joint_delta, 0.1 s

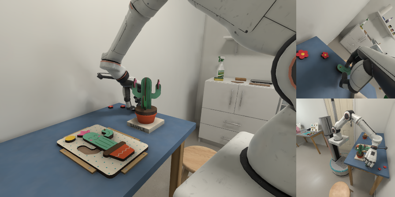R joints 3 50 80 -69 70 82, 705 -177 18, -16 -8 -98, 21 -98 5, 9, tips 24 43 155, 25 86 157, 9 62 102, -14 57 90, -30 56 81. Torso joints 515. Base. Camera 72 340 319, 70 -66 -28, -68 -73 2

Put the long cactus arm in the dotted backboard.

R469480508497518521491t501505498i501495498m500500496r500501496l500501497 B500500500
